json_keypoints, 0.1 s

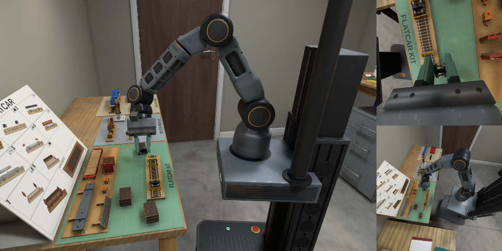R 452 118 61, -12 57 -82, 98 21 0, 25. Base. Camera 274 815 477, 3 -91 -42, -100 -4 1
{"arm": {"points": [465.5, 50.3, 158.6, 429.7, 113.4, 60.5, 473.5, 122.7, 60.7]}, "base": [0.0, 0.0, 0.000]}

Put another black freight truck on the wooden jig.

{"arm": {"points": [437.5, 64.0, 150.4, 405.8, 128.0, 52.5, 439.8, 135.5, 52.6]}, "base": [0.1, 0.0, 0.000]}
